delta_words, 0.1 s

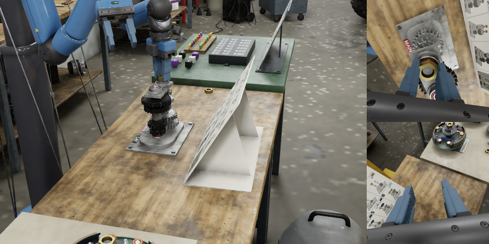R -165 333 1203, 25 68 -69, -94 0 -33, 48. L -79 521 1472, 0 100 0, 69 0 -72, 29. Base. Camera 734, -1 43 91, 100 2 0

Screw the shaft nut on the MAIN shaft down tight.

R left 1 L left 1 up 1 cw 1 open 15 B500500500
